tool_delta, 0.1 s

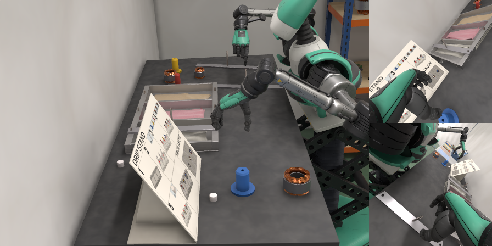R 228 708 1944, 0 100 -1, -8 -1 -100, 40, tips 15 9 125, 16 84 126, 6 44 74, -10 40 66, -21 39 59. L 103 647 1202, 0 100 0, 91 1 -42, 71, tips 15 -4 125, 21 -90 126, 4 -90 126, -13 -90 122, -27 -92 108. Base. Camera 845, -3 46 89, 100 7 0

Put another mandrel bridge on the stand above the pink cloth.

R501502501500500490491t500508500i500496500m500500500r500500500l500500500 L500500500500500500499t500500500i500500500m500500500r500500500l500500500
